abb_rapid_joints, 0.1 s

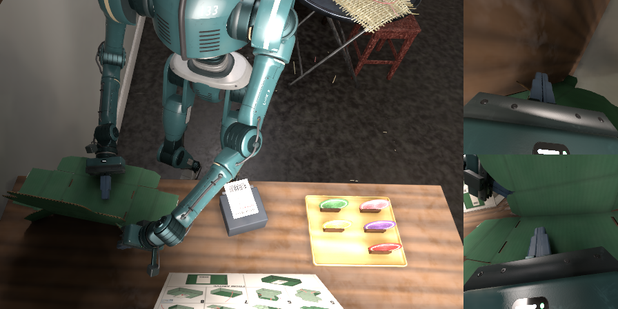R joints -5 23 -23 94 33 -5 -14, 499 -156 15, 89 39 -25, 40 -91 0, 0. L joints 51 0 -37 38 70 -57 24, 624 -23 44, 22 -69 -69, 21 -65 73, 0. Torso joints 428. Base. Camera 755 301 939, -50 -12 -86, -30 95 5
T_ROB_R: MoveAbsJ [-5.0,23.3,-22.6,94.0,33.3,-5.0,-14.1], vmax, fine, tool0;
T_ROB_R: g_MoveTo 0.0;
T_ROB_L: MoveAbsJ [50.7,0.5,-36.7,38.0,69.9,-57.4,24.4], vmax, fine, tool0;
T_ROB_L: g_MoveTo 0.0;
Set_torso [427.5];
Set_base [0.0,0.0,0.0];

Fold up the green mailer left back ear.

T_ROB_R: MoveAbsJ [-4.9,22.9,-22.7,92.3,33.1,-8.0,-14.1], vmax, fine, tool0;
T_ROB_L: MoveAbsJ [50.0,0.0,-35.8,34.6,71.3,-57.1,19.3], vmax, fine, tool0;
T_ROB_L: g_MoveTo 5.0;
Set_torso [426.4];
Set_base [0.1,-0.1,0.0];
